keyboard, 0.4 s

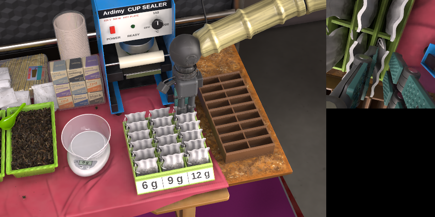R 37 1198 1073, -1 100 1, -22 -1 98, 20. Base. Camera 1274, -2 74 67, 100 2 0

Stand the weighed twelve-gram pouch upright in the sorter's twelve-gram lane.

> r26
